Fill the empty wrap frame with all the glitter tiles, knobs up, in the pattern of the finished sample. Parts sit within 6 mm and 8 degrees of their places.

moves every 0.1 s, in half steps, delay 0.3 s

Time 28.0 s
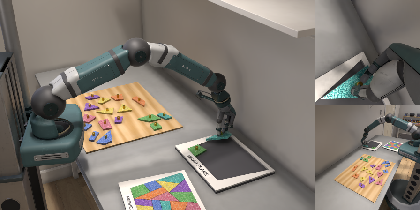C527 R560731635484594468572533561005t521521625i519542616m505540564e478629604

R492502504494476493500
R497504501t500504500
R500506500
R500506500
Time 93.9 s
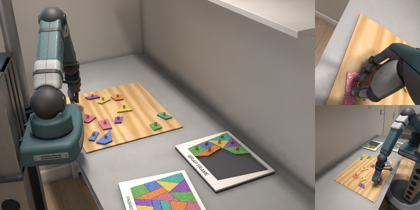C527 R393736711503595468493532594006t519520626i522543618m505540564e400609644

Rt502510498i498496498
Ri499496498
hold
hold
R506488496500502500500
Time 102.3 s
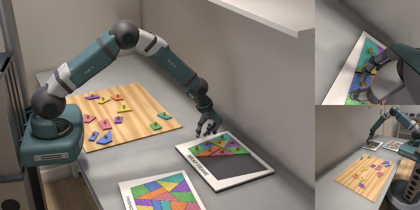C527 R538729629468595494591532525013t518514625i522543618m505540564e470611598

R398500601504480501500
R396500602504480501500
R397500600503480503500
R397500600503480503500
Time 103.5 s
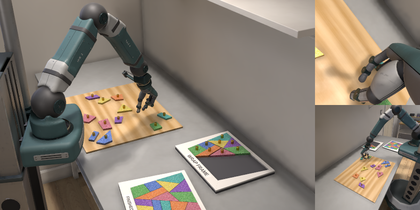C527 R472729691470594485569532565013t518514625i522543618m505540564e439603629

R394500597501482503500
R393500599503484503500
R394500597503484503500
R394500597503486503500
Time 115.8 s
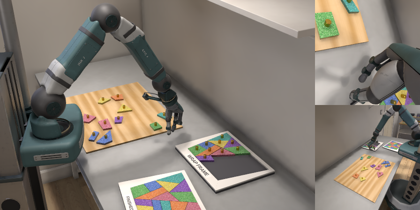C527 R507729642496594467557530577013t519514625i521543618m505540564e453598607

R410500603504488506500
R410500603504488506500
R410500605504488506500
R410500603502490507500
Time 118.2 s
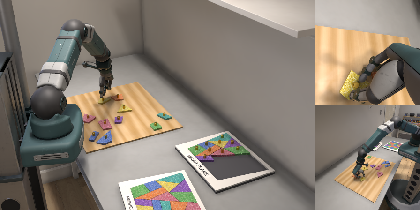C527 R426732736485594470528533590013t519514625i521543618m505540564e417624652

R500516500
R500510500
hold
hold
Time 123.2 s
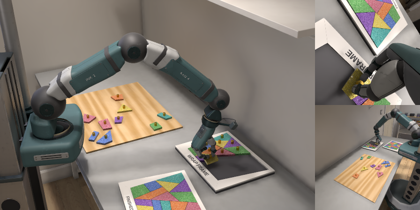C527 R539730589525594523413532463004t520524625i519545618m505540564e478618584

hold
hold
R501498496504490501500t499502500i500497498
R505500491507480503500t500501500i500498499
R505504493507484503500t501501500
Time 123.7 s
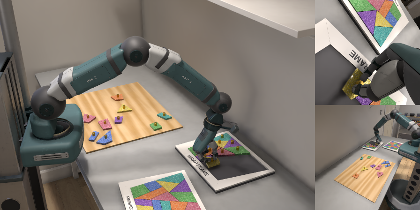C527 R539732589526594522412532465004t520524625i519545618m505540564e479620583

R501510496t502503500
R499512502
R499510502500500500500t500503500
R499510504
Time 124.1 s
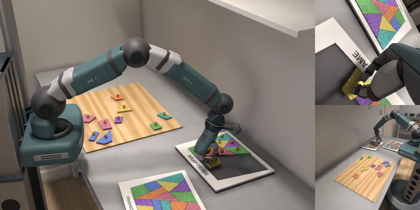C527 R540732588522593528415532458005t520523625i519545618m505540564e479621582

R499508504
R498508506500498500500
R496506505
R492502505
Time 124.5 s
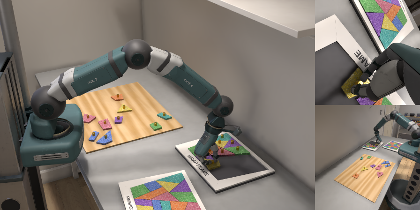C527 R540734588521594528415532458005t521523626i519545618m505540564e480623583

R489496507
R486496508
R489498507
R492502505500500500500
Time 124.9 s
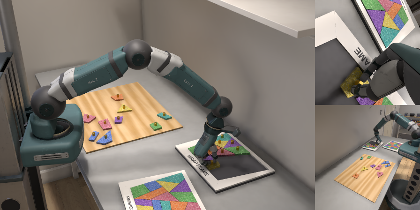C527 R539735589521594528416532457005t521522626i519545617m505540564e480623583

R494502504
R494502500
R494502498
hold
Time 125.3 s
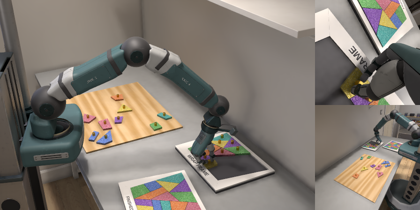C527 R537735591521594528416532457005t521522626i519545617m505540564e479621584

hold
Rt499496500
Rt500495500
R498500499
Rt500495500i500499500
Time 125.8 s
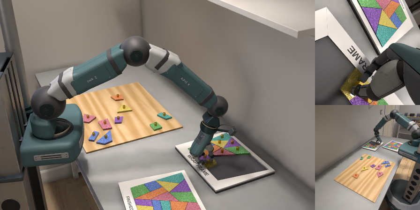C527 R536735591521594528416532457006t520521626i519544617m505540564e479620584

Rt499496500i500499500
hold
Rt498498500
hold
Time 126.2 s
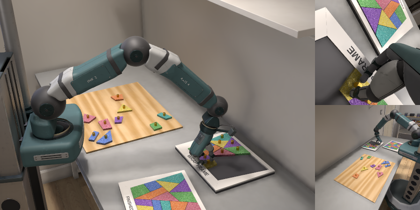C527 R536736591521594528416532457010t520516626i519543617m505540564e479620584

hold
R499500497i500501501
R497498497
R496488499
R496476500t500501499
R489466507501494498500
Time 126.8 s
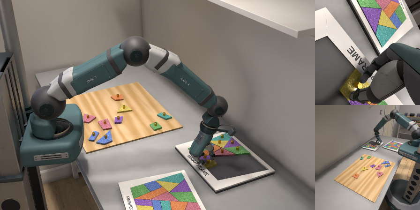C527 R536736591521594528416532457014t518513626i519543617m505540564e479620584

R477464515504486495500
R457476531509468493500
R436492545512452490500
R419502557516438487500
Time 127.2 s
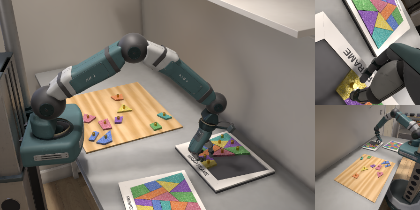C527 R534731591521593529417533456013t518514625i519544618m505540564e477616584

R410504565517430483500
R406504570517424483500
R408504570514420484500
R410504571513418483500
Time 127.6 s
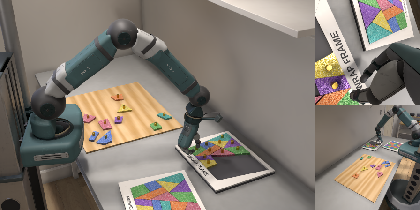C527 R522728600517589543437543436013t518514625i519544618m505540564e468605588

R412502572513418483500
R415500575510414485500
R416502578508412484500
R416502582509410482500
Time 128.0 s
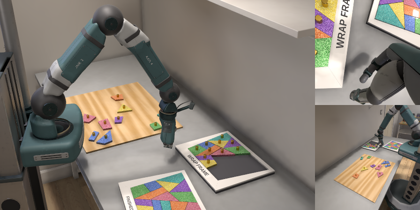C527 R502729616499582557487557419013t518514625i519544618m505540564e457596594

R414500588509408482500
R413498591508406479500
R409498594508406479500
R406498597508404479500
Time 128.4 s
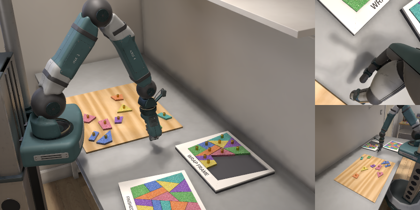C527 R482730633472580553543560433013t518514625i519544618m505540564e447591602

R405496601506402477500
R402496604508404478500
R398496603508406478500
R406502591508418479500
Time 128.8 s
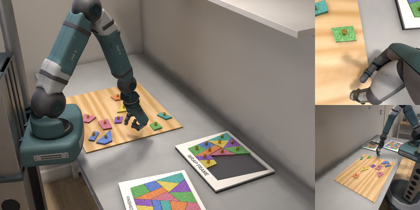C527 R463729650454583531583553481013t518514625i519544618m505540564e438590611

R421510575507434481500
R445516550506458489500
R469516527504478495500
R485510512
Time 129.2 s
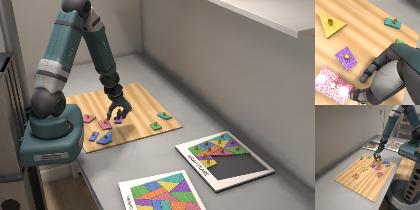C527 R444729668457590504583538541013t518514625i519544618m505540564e428591620

hold
hold
R499500502500500500500
hold
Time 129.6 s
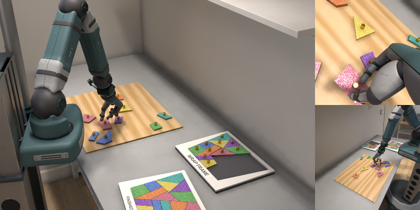C527 R437732675462592498574532559013t518514625i519544618m505540564e425594625

R500502500
R500506500
R499510502
R499516502
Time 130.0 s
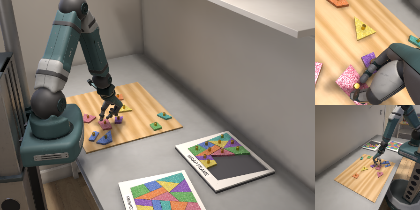C527 R437732675462592498574532559013t518514625i519544618m505540564e424594625

R499518502
R500514500
R500510500
hold
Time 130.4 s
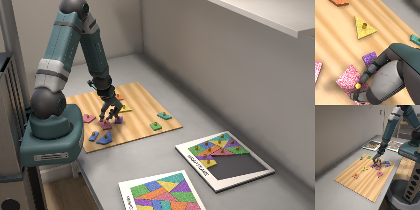C527 R437734675462592498574532559013t518514625i519544618m505540564e425595627

R500502500
hold
hold
Rt501507500i500498498
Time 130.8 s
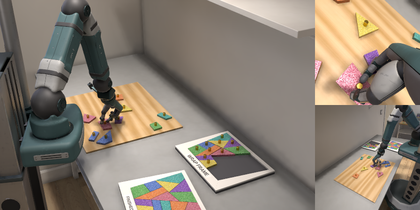C527 R437737676462592498574532559013t518514625i519544618m505540564e426597629

Rt500506500
Rt500506500i500498498
Rt500506500i500498498
Rt500506500i501496498
Rt501505500i501496497
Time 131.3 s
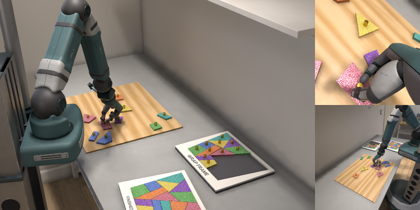C527 R437737676462592498574532559007t519519625i519542616m505540564e426597629

Rt502504500
Ri501496497
Ri501496497
Ri501496497
hold
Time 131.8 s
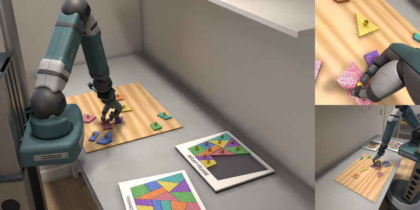C527 R437737676462592498574532559006t520520626i519541615m505540564e426597629

hold
R501486498
R501468498
R509448493
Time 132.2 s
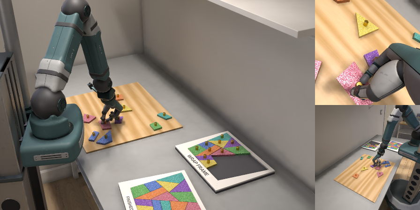C527 R437737676462592498574532559006t520520626i520540614m505540564e426597629

R521438482499502497500
R546446464498502495500
R567462446496504494500
R587480432495506492500
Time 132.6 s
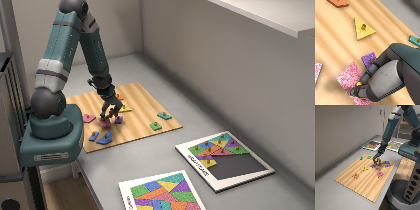C527 R438729675462593498575532559006t520520626i520540614m505540564e424590621

R599492422495508492500
R605498418493508491500
R608500416493506491500
R608500416491506490500
